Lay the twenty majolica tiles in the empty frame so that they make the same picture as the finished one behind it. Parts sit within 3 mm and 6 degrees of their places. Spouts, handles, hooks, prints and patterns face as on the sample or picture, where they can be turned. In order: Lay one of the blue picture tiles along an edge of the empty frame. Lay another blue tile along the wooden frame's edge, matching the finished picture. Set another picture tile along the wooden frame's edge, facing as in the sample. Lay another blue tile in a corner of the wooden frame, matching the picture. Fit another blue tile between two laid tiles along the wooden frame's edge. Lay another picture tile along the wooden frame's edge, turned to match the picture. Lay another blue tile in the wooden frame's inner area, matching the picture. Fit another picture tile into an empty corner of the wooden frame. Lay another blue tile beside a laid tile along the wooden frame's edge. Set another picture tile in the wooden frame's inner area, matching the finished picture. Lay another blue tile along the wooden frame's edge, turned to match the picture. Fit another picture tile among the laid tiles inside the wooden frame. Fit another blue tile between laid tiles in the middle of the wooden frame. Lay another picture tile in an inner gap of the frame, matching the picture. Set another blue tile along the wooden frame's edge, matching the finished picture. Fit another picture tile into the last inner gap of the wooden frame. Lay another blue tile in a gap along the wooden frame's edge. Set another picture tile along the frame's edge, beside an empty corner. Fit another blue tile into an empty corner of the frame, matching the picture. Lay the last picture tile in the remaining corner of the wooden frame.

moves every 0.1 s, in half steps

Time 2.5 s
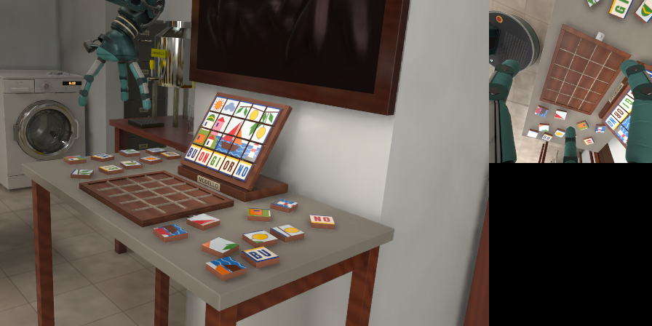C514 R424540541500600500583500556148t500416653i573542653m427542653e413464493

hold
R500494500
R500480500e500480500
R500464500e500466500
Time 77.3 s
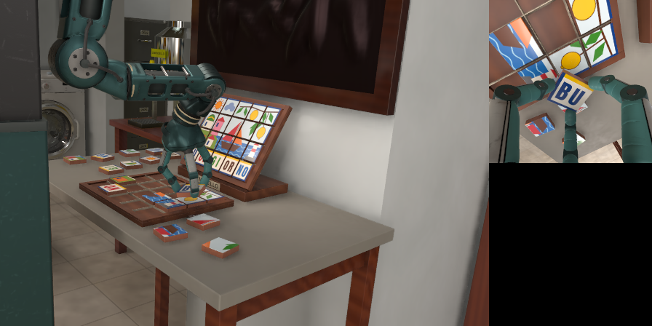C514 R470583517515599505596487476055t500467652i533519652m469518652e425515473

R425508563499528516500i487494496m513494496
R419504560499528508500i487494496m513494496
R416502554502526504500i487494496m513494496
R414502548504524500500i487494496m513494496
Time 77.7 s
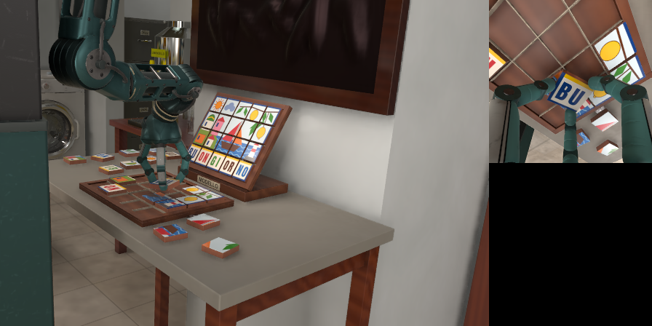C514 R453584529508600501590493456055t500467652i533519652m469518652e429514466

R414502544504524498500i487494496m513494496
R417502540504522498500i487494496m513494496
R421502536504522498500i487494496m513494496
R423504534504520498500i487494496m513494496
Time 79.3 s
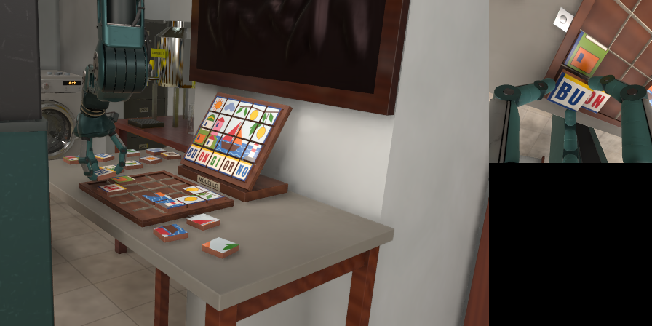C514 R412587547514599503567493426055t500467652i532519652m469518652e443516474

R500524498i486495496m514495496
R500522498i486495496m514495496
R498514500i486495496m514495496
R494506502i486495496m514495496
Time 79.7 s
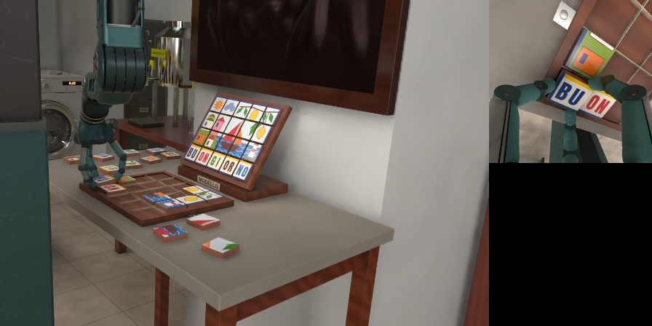C514 R412591547514599503567492426055t500467652i532519652m469518652e443516474

R492502501t500505499i489496498m510496498
R496502500t500502499i496499499m504499499
Rt500499500i501500500m499500500
Rt500498500m499501500
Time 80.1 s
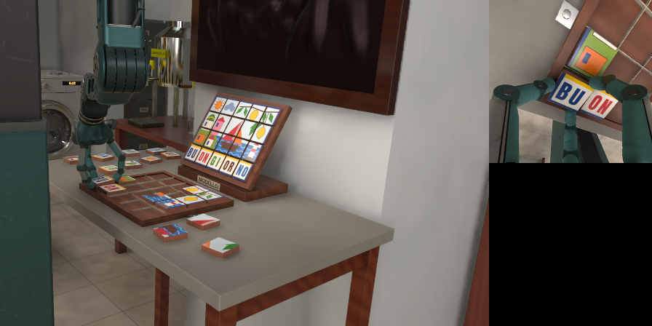C514 R411591547514599503567493426058t500466652i534520652m467519652e443516475

Rt500498500i501501500m499501500
Rt500497500i501501500m498501500
Rt500494500i504502500m495503500
Rt500494501i504502500m495503500
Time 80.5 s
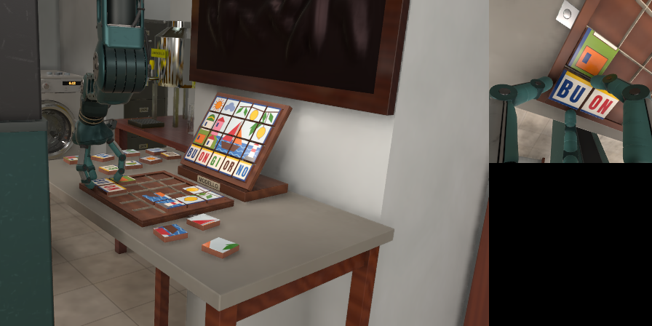C514 R411591547514599503567493426065t500461652i537521652m465520652e443516475

Ri502501500m495503500
Rt500498500m496502500
Rt500499500
Rt500499500
Rm501500500
hold
hold
Rm502499501
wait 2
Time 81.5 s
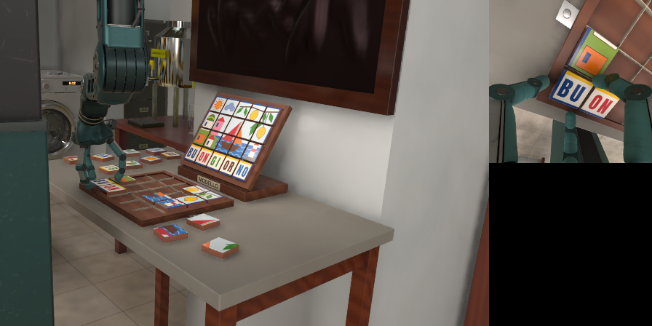C514 R411591547514599503567493426071t500458652i538522652m461522653e443516475

R500480500m502499500
R502460500
R512466497500500504500
R529482494497502510500t500497500i502501500m498501500
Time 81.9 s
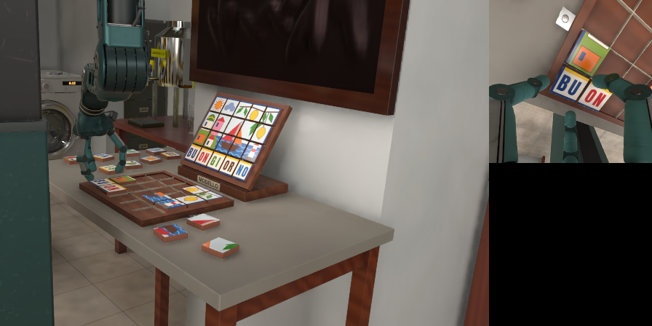C514 R412585547513599503567494426069t500457652i538522652m463521653e444516473

R547490490497504514500
R557490486497506516500
R559488484497506512500
R557486486499504508500
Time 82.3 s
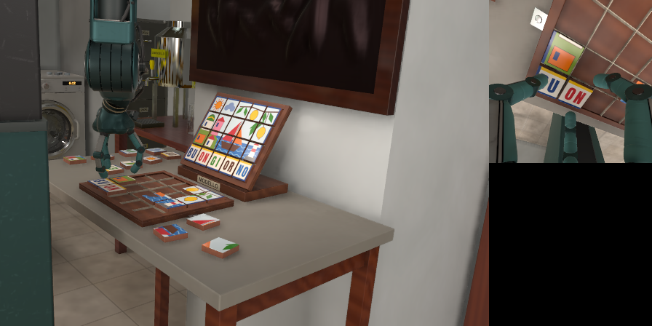C514 R423583544502600501565499424074t500455652i539523652m461522653e441515465

R547490490500504504500
R533494492
R516496497
hold
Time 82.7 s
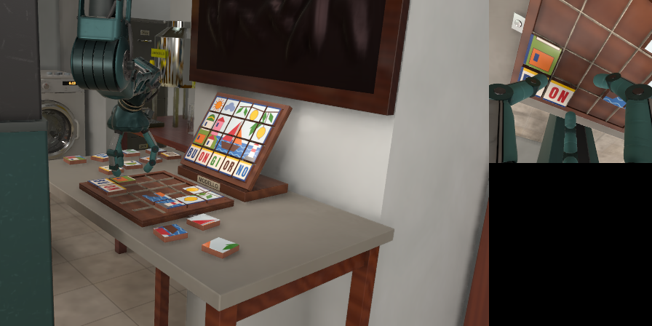C514 R430581542500600501564500423074t500455652i539523652m461522653e438514463

hold
hold
B499500502
B498500507
B495500514
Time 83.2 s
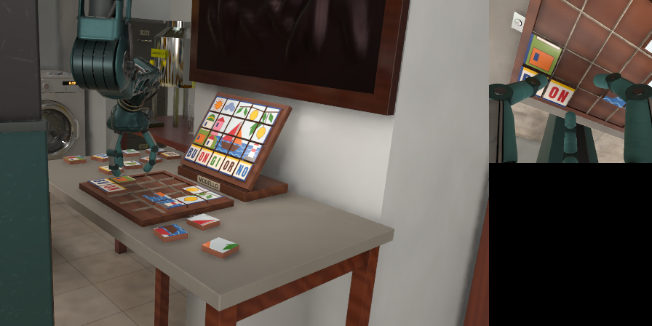C514 R429581542500600500564500423074t500455652i539523652m461522653e438514463

B492500522
B489500529
B486500536
B484499543
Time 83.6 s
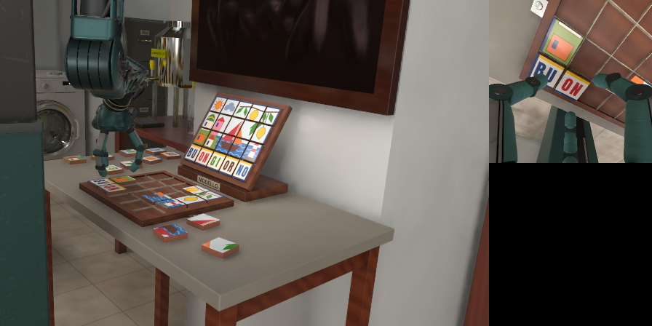C514 R420581540500600500570500429074t500455652i539523652m461522653e435514461

R498500498 B482499549
B480499553
B478499559
B476499564
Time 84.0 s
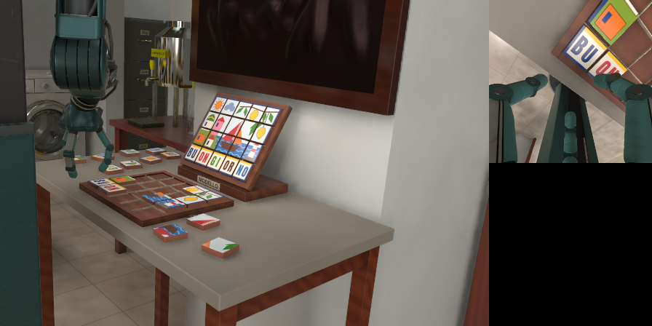C514 R402581533500600500581500441074t500455652i539523652m461522653e429514458

B474498569
B472498573
B471498575
B471498577
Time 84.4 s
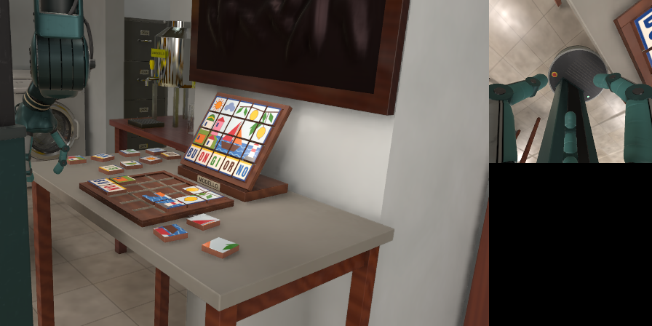C514 R379581519500600500592500461074t500455652i539523652m461522653e423514453

R500500500 B470498581
B469497582
B469497582
B469497581
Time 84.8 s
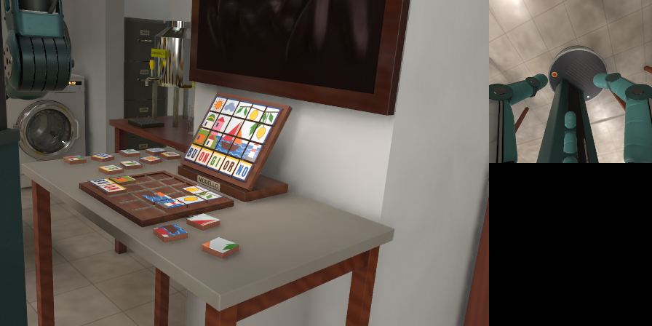C514 R358581498500600501599500485074t500455652i539523652m461522653e417514445

R500498498 B469497579
B470497578
B471497576
B472498574
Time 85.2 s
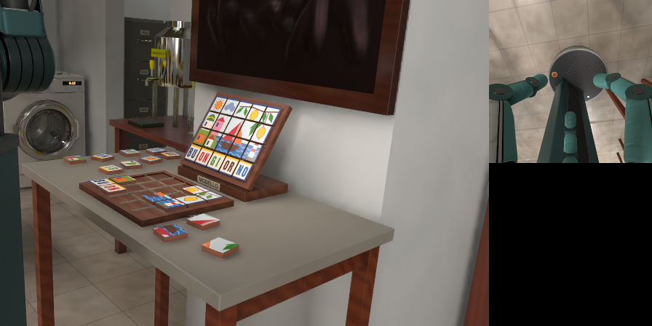C514 R343581473500600501599500510074t500455652i539523652m461522653e413514436

B473498570
B474498568
B476498564
B478498558
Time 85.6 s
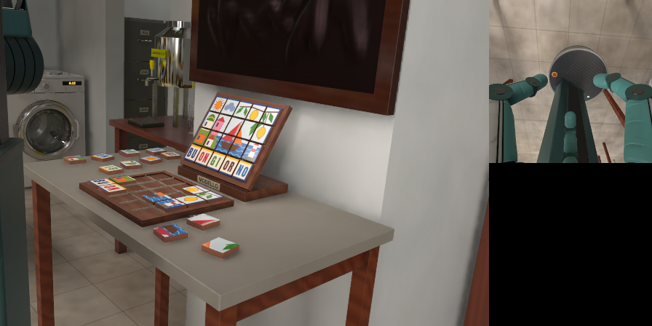C514 R335581448500600501595500531074t500455652i539523652m461522653e412514427

B480498552
B482498547
B485498541
R500500502 B487499535
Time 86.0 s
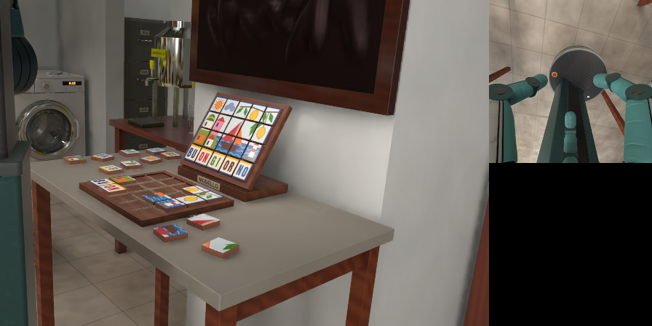C514 R333581431500600501589500545074t500455652i539523652m461522653e412514422

B490499528
R500500502 B493499521
B495499515
R500500504 B497499508
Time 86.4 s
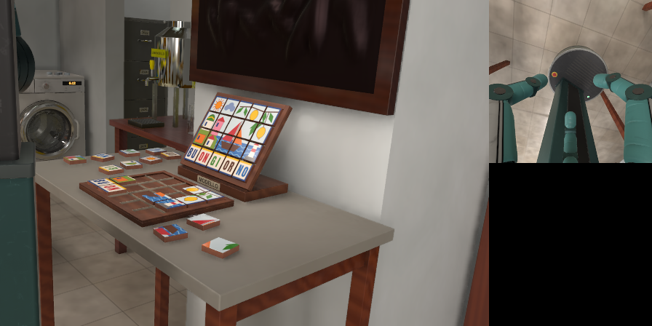C514 R333581423500600501586500551074t500455652i539523652m461522653e413514419

B502499501
B510499494
B519499489
B528499485
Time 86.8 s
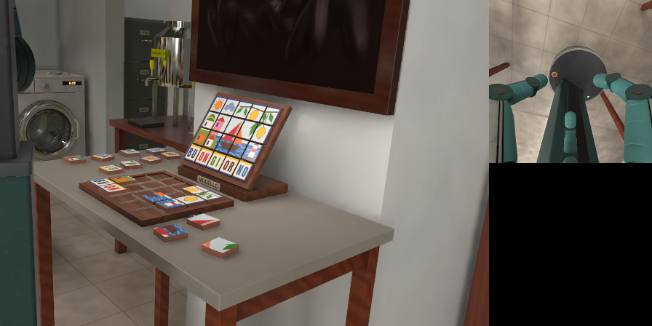C514 R333581428500600501588500548074t500455652i539523652m461522653e412514422

B536499481
B543499475
B549498469
B555498464
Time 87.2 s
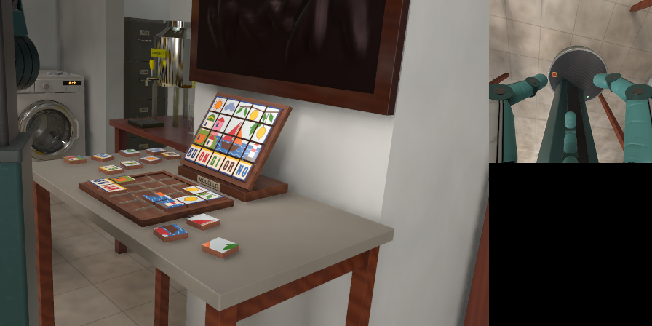C514 R329581453500600501592500540074t500455652i539523652m461522653e407514438

B560498460
B563498456
B566497453
B568497452
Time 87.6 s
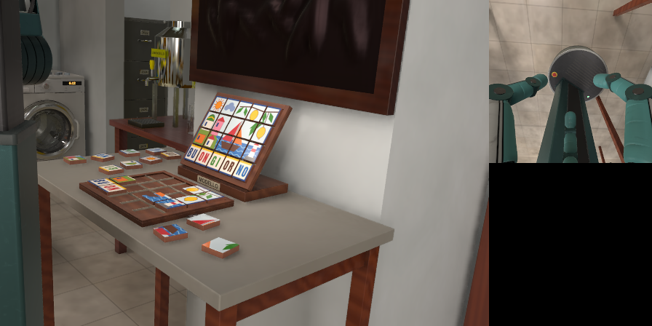C514 R327581489500600501597500526074t500455652i539523652m461522653e403514464

R502500502 B568498452
B567498452
B565497451
B563498453
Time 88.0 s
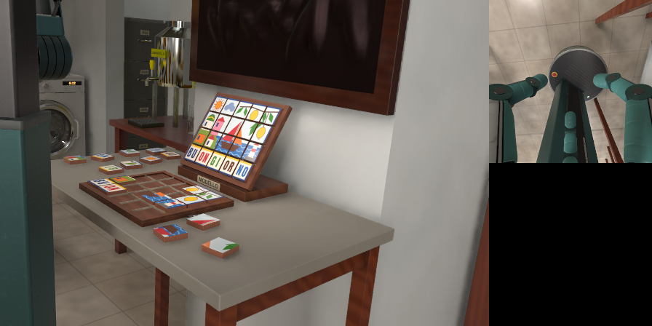C514 R332581528500600500599500511074t500455652i539523652m461522653e402514491

B558498458
B553498460
B547498464
B540499471
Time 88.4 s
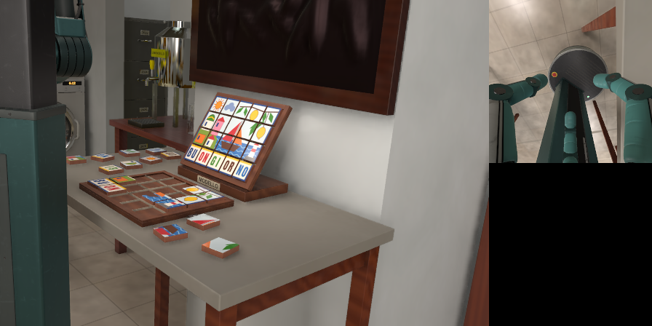C514 R340581559500600500600500498074t500455652i539523652m461522653e405514513

B533499477
B525500482
R498500496 B516500489
B508500494
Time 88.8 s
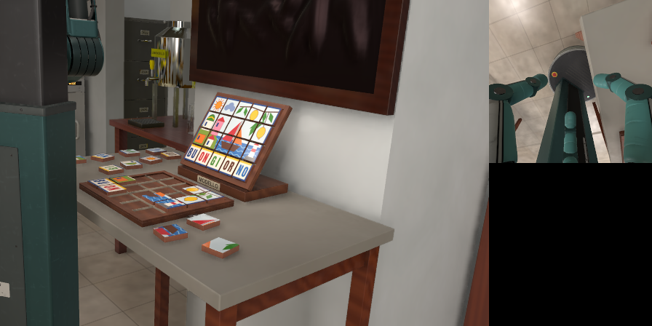C514 R345581573500600500600500492074t500455652i539523652m461522653e407514524

hold
hold
hold
hold
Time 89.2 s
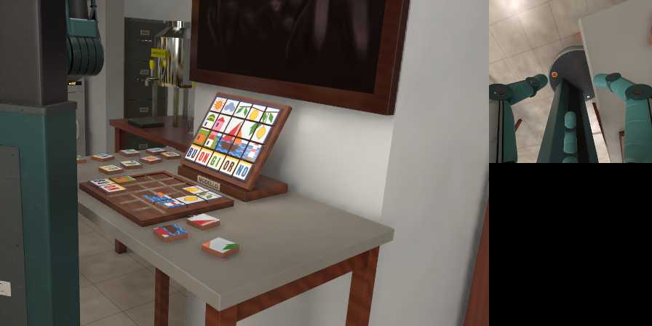C514 R345581573500600501600500492074t500455652i539523652m461522653e407514524

hold
hold
hold
hold
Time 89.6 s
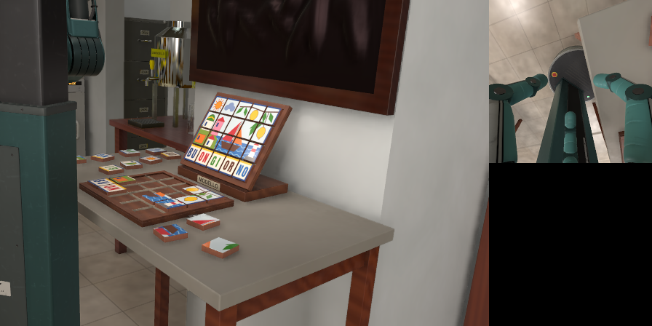C514 R345581574500600501600500492074t500455652i539523652m461522653e407514524

R514502507
R531504516500498500500
R548506528500496500500
R563508537500496500500
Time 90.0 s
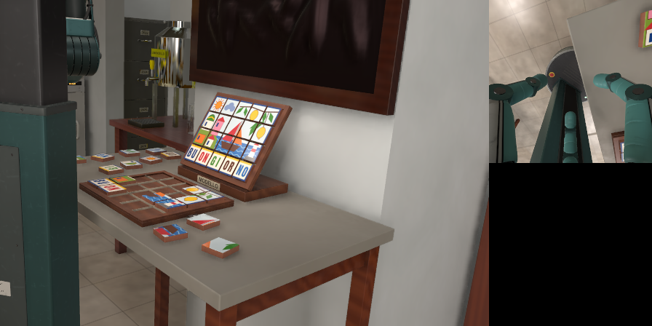C514 R351582577500600501600500493074t500455652i539523652m461522653e405514521

R575510542500496500500
R583510544500496498500
R587508547500494498500
R591506547500494498500
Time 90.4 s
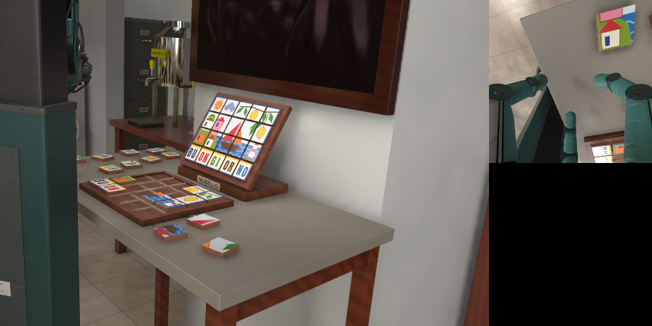C514 R369584587499600501600501497074t500455652i539523652m461522653e396515522

R593504547498494498500
R595502547498494498500
R597500545500494498500
R597502543500494496500
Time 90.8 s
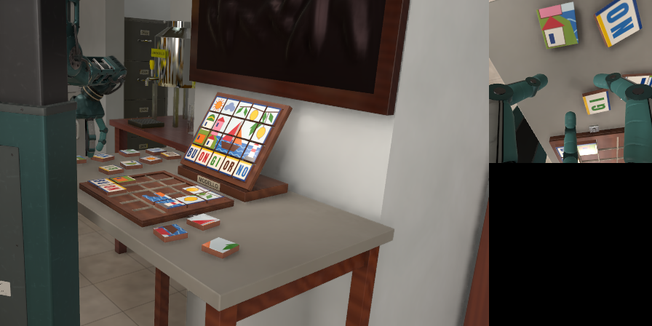C514 R389584596498600500600502501074t500455652i539523652m461522653e392516533

R597504543498494496500
R593508541498496498500
R582514536500496498500
R566518529500496498500
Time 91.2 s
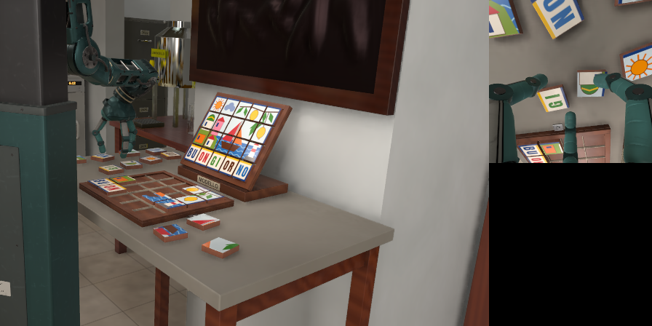C514 R409586605499600500600501505074t500455652i539523652m461522653e398516548

R545518519
R527516512
R514508505
hold
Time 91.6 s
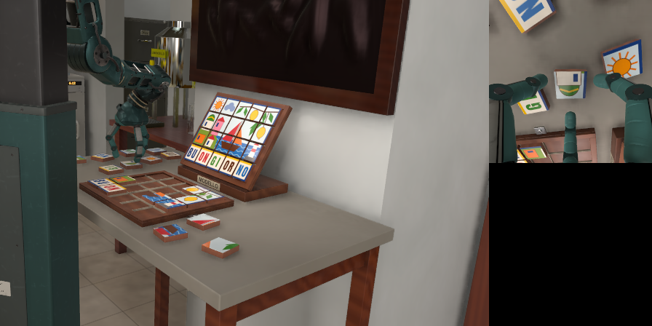C514 R417590608499600500600501506074t500455652i539523652m461522653e403515554

R500500500
hold
R498504500t500502500i498499500m501499500
R498518502500498500500t500504500i495497500m505497499
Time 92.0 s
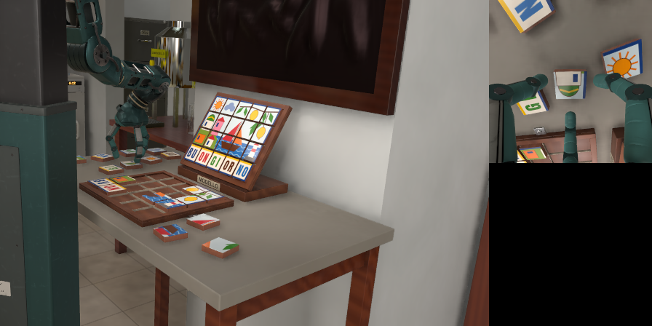C514 R416590608500600500600500506072t500456652i539522652m462522653e403515554

R498532504t500502500i498499500m502499500
R498528504500498500500t500506500i495497500m506497500
R498516500
Rt500505500i496498500
